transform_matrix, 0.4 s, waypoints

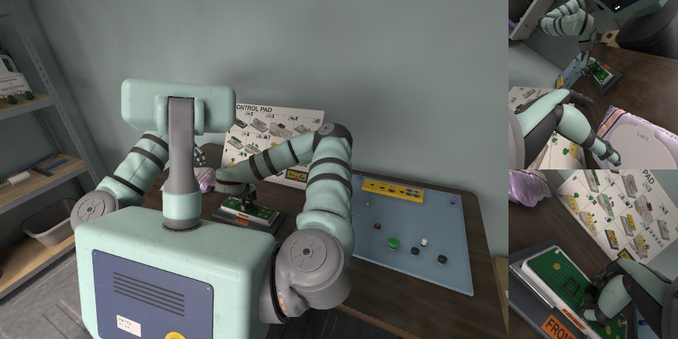R 488 39 784, 1 0 -100, 99 -14 1, 11, tips 15 22 91, 15 54 92, 6 38 54. L 583 307 879, 0 -1 -100, 13 99 -1, 81, tips 13 10 103, 18 -89 104, 3 -90 105. Base. Camera -127 -263 1342, 78 34 -52, 35 -93 -9
right matrix: 0.141 0.990 0.014 0.488 0.990 -0.141 0.002 0.039 0.004 0.014 -1.000 0.784; gripper: 0.011; thumb: 0.015 0.022 0.091; index: 0.015 0.054 0.092; middle: 0.006 0.038 0.054
left matrix: -0.991 0.134 -0.003 0.583 0.135 0.991 -0.006 0.307 0.002 -0.006 -1.000 0.879; gripper: 0.081; thumb: 0.013 0.010 0.103; index: 0.018 -0.089 0.104; middle: 0.003 -0.090 0.105
base: 0.000 0.000 0.000

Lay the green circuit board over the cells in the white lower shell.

right matrix: 0.141 0.990 0.014 0.487 0.990 -0.141 0.002 0.040 0.004 0.014 -1.000 0.784; gripper: 0.007; thumb: 0.014 0.024 0.089; index: 0.015 0.050 0.090; middle: 0.006 0.037 0.055
left matrix: -0.991 0.134 -0.003 0.583 0.134 0.991 -0.004 0.307 0.002 -0.004 -1.000 0.879
